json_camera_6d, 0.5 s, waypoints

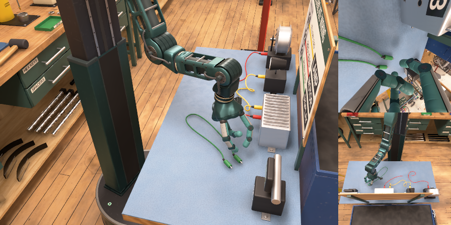R 216 102 988, 33 94 12, 36 0 -93, 32, tips 0 29 106, 19 11 152, -19 11 152. Base. Camera 779, -6 -77 -64
{"arm": {"position": [0.216, 0.102, 0.988], "rotation": [0.874, -0.349, 0.338, 0.359, -0.004, -0.933], "gripper": 0.032, "thumb": [0.000, 0.029, 0.106], "index": [0.019, 0.011, 0.152], "middle": [-0.019, 0.011, 0.152]}, "base": [0.000, 0.000, 0.000]}

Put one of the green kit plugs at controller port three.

{"arm": {"position": [0.214, 0.139, 1.019], "rotation": [0.878, -0.345, 0.332, 0.353, -0.002, -0.936], "gripper": 0.032, "thumb": [0.000, 0.029, 0.106], "index": [0.018, 0.011, 0.152], "middle": [-0.019, 0.011, 0.152]}, "base": [0.000, 0.000, 0.000]}
